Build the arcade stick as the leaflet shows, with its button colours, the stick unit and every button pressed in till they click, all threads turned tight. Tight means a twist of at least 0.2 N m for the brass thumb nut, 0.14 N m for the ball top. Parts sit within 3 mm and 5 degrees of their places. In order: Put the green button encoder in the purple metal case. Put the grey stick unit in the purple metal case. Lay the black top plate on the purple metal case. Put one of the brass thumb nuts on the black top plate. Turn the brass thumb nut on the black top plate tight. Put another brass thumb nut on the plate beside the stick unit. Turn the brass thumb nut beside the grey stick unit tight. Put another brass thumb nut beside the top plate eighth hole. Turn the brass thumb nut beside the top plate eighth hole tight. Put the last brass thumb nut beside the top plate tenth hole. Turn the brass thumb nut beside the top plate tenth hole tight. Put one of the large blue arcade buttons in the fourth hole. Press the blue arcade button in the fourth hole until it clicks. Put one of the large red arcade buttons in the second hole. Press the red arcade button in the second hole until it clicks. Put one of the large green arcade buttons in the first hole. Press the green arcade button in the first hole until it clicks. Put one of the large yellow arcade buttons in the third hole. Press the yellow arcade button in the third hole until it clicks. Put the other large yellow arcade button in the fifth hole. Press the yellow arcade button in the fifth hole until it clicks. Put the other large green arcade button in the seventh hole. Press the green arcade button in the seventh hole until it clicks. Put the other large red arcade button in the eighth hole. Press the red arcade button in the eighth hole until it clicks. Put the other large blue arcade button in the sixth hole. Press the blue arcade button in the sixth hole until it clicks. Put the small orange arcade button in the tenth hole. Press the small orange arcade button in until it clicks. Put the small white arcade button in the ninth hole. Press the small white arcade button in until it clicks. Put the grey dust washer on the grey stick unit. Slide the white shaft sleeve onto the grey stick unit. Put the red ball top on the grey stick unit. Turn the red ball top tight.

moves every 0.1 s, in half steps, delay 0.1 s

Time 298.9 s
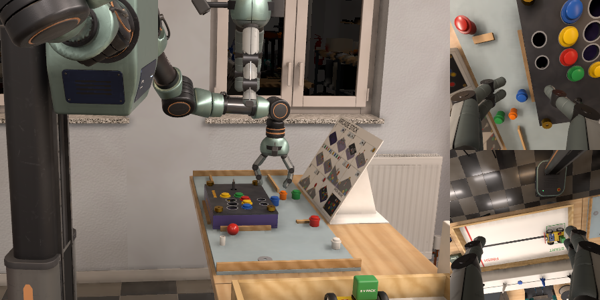C513 R507527469500600500503500600126t500425646i512574647m488574647e446497429 L542633712500600500401500514063t500541645i512461646m488461647e467563684

B479571456
B479571455
B479569457
B480565459
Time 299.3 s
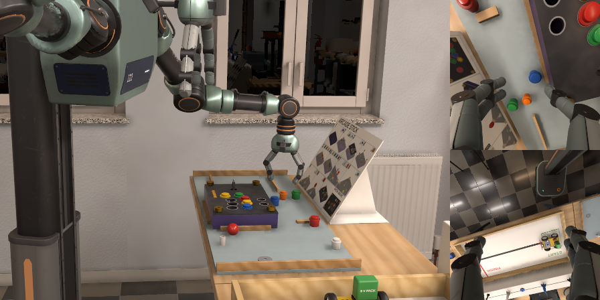C513 R487527489500600500516500599126t500425646i512574647m488574647e421497457 L552633725500600500403500526063t500541645i512461646m488461647e474563707

B481560462
B483556465
B485549470
B487542473
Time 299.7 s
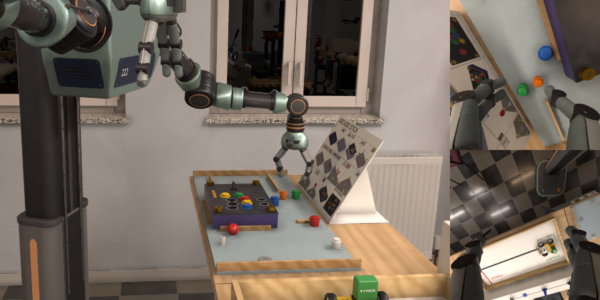C513 R471527509500600500526500597126t500425646i512574647m488574647e402496483 L561634737500600500407500536063t500541645i512461646m488461647e482563726

B489533479
B492523486
B495514492
hold
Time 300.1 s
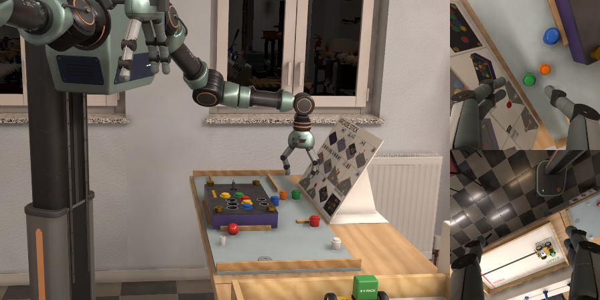C513 R465527520500600499531501595126t500425646i512574647m488574647e393497500 L566634742500600500409500541063t500541645i512461646m488461647e487563737

hold
hold
hold
hold
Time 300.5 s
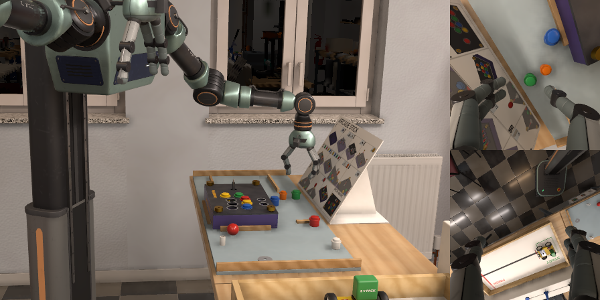C513 R464528518499600500531500595126t500425646i512574647m488574647e392497501 L567633741500600501409500541063t500541645i512461646m488461647e488563738

hold
hold
hold
hold
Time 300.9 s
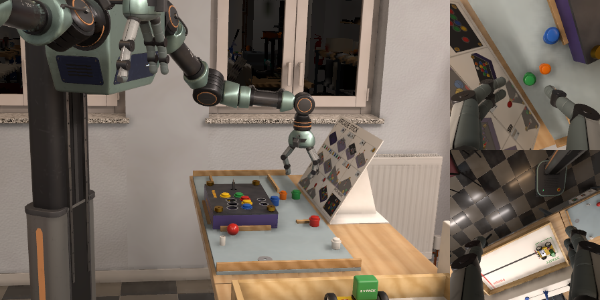C513 R464527520500600500531500595126t500425646i512574647m488574647e392497501 L566634742500600500409500541063t500541645i512461646m488461647e487563738

L494512506
L488528516500498500500
L486536519
L488530516
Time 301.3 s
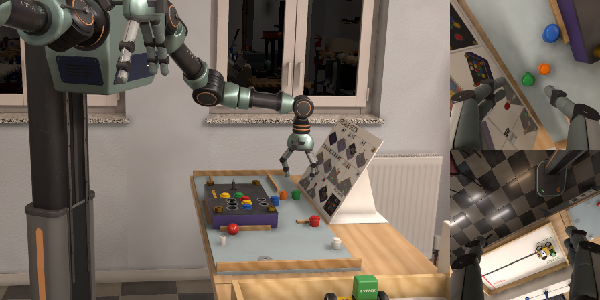C513 R464527519499600500531500595126t500425646i512574647m488574647e392497501 L565637743500600500409500541063t500541645i512461646m488461647e487563738

L492516511
hold
hold
hold
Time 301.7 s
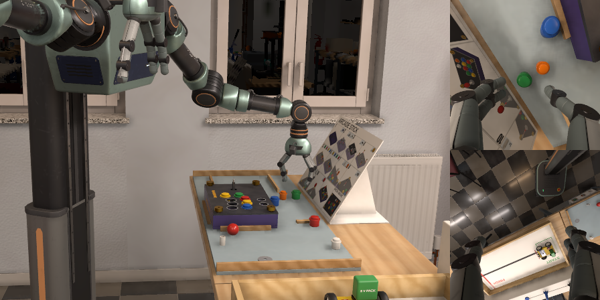C513 R464527519500600500531500595126t500425646i512574647m488574647e392497501 L564641745500600500409500541063t500541645i512461646m488461647e487564738

hold
hold
hold
L498518501t500492500i500508500m500508500
L499536503t500488500i500512500m500512500
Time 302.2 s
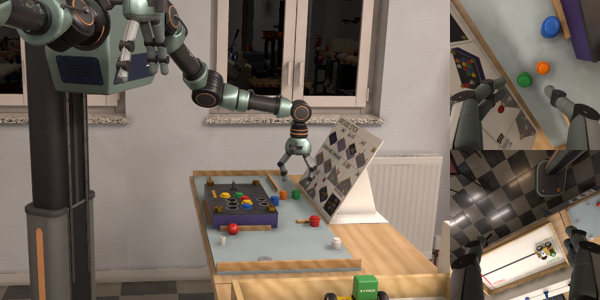C513 R464527519499600500531500595126t500425646i512574647m488574647e392497501 L564641745500600500409500541063t500541645i512461646m488461647e487564738

L498546501498500501500t500488500i500512500m500512500
L498544501t500488500i500512500m500512500
L497530499t500488500i500512500m500513500
L496518502t500498500i500501500m500502500
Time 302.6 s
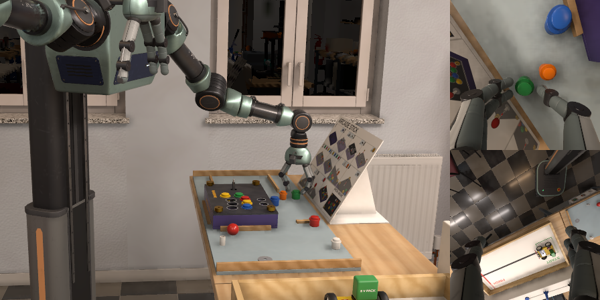C513 R464527519500600500531500595126t500425646i512574647m488574647e392497501 L564650745499600499409500541035t500526646i512475646m488475647e490566733

L498504501t500494498i500504499m500505498
Lt500491496i500505498m500507497
Lt500491497
Lt500494499m500505499
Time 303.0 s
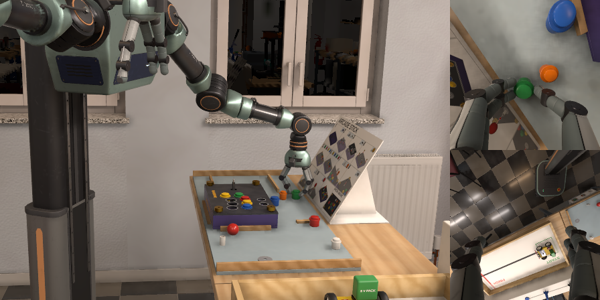C513 R464527519500600500531500595126t500425646i512574647m488574647e392497501 L564651745500600500409500541027t500522645i512478646m488478646e490566732

Lt500494499m500506499
hold
Lt500493498
hold
Li500505499
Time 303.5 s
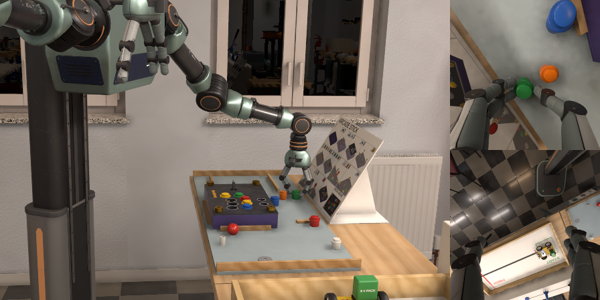C513 R464527519499600500531500595126t500425646i512574647m488574647e392497501 L564651745500600500409500541027t500522645i512479646m488478646e490566732

hold
Lt500492497i500506498m500507498
Lt500491497
L498496501i500507498m500508498
L497476499
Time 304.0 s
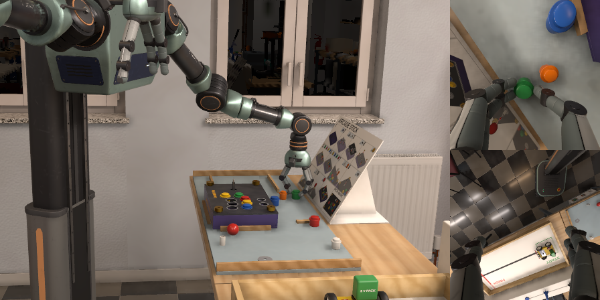C513 R464527519499600500531500595126t500425646i512574647m488574647e392497501 L564651745500600500409500541026t500522645i512479646m488478646e490566732

L493456495501498497500
L477442479501494497500t500491497
L454440459500488500500t500490497i500507498
L432452435500482500500
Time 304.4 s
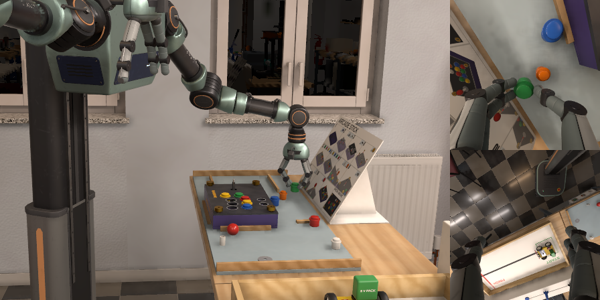C513 R464527519499600500531500595126t500425646i512574647m488574647e392497501 L561643742501600500407501538026t500522645i512479646m488478647e485566737

L416464418500478500500m500509497
L410474411498476501500
L411478410496474502500
L410484408498474501500
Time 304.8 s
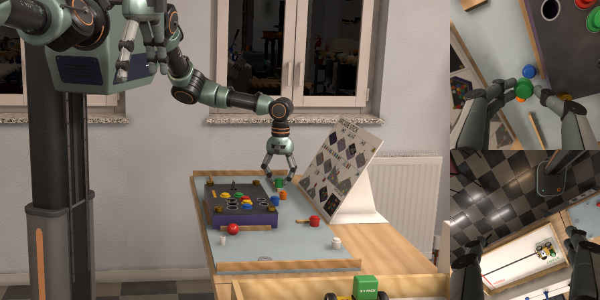C513 R464527519499600500531500595126t500425646i512574647m488574647e392497501 L545636726501600501403501523026t500522645i512479646m488479646e471563747

L411486410498474501500
L409490409498474501500
L412492411498476501500
L416494414498476501500
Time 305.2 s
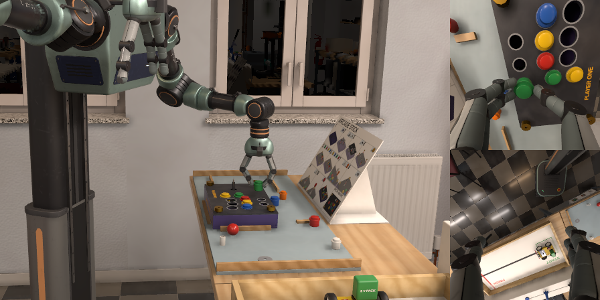C513 R464527519499600500531500595126t500425646i512574647m488574647e392496501 L527633707501600500400501505026t500522645i512479646m488479646e459566747

L423498422498478501500
L435504436500482500500
L447510449501486502500
L466518466501490502500
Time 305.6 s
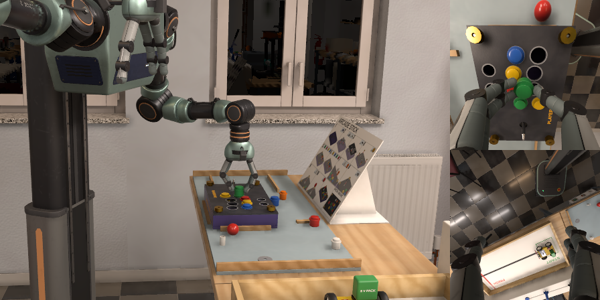C513 R464527519499600500531500595126t500425646i512574647m488574647e392496501 L512634692501600500400501491026t500522645i512479646m488479646e445577734

L481524483
L493518495
hold
hold
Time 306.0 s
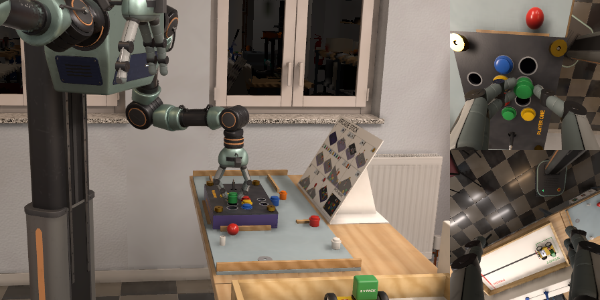C513 R464527519500600500531500595126t500425646i512574647m488574647e392496501 L509637688500600501401500488026t500522645i512479646m488479646e438581724

hold
L498498501
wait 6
L499500503
hold
hold
hold
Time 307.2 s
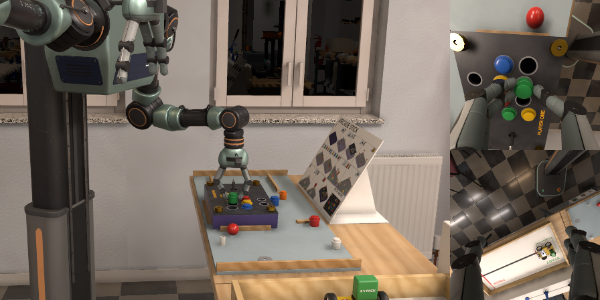C513 R464527519500600500531500595126t500425646i512574647m488574647e392496501 L509637688500600501401500488026t500522645i512479646m488479646e438581724

L497502504
L498504505
L499506507
L499506507
L498506505
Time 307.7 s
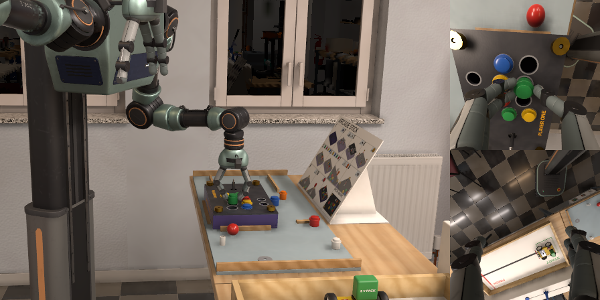C513 R464527519500600500531500595126t500425646i512574647m488574647e392496501 L509638689500600501401500488026t500522645i512479646m488479646e438581725

L497504504
L498510501
L498516501
Li500508498m500507498
